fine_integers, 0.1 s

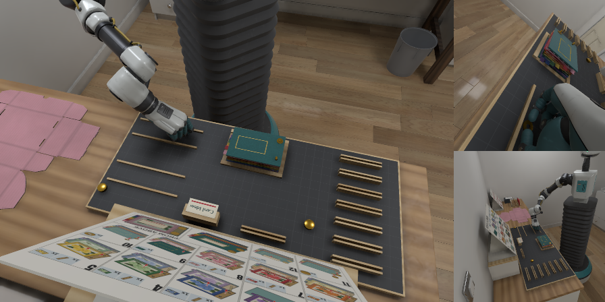R 330 -361 11, 0 0 -100, 70 71 0, 5, tips 18 31 106, 19 59 107, 6 44 65, -10 41 59, -21 41 53. Base. Camera 862 -463 725, -48 24 -85, 48 88 -3
32976,-36093,1120,-11913,-29069,9,526,1808,3130,10594,1859,5899,10700,643,4412,6517,-989,4074,5855,-2129,4055,5287,0,0,0

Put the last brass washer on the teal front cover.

32815,-36186,1024,-11902,-29047,79,161,1779,3276,10473,1921,5497,10575,644,4451,6472,-1046,4128,5833,-2100,4087,5269,5,7,3
